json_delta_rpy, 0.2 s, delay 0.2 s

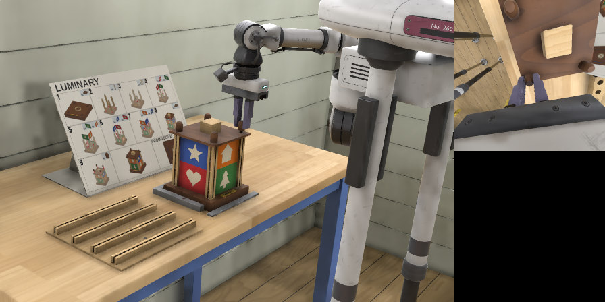R 565 12 1040, 1 0 -100, 99 12 1, 17. Base. Camera -470 1175 1509, 64 -69 -33, -71 -70 7

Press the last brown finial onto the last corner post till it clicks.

{"arm": {"position": {"x": 0.2, "y": 0.2, "z": -1.1}, "grip": 0.00}}
